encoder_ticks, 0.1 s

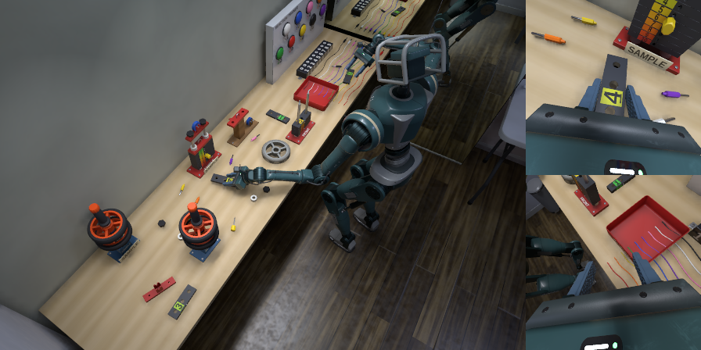R joints 77 77 -77 107 -59 64 -56, 440 -258 201, 14 66 -74, 98 -21 0, 66. L joints 14 19 52 82 26 -54 151, 452 670 32, 73 41 -55, 50 -87 2, 44. Torso joints 369. Base. Camera -448 1243 1521, 43 -39 -81, -68 -73 -1
2920,2921,1177,3262,1380,2778,1408,66,2202,2263,2642,2983,2348,1430,3763,44,369,0,0,2048

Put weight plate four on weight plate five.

2920,2923,1177,3262,1381,2778,1407,66,2177,2273,2647,3060,2391,1357,3761,34,369,0,0,2048
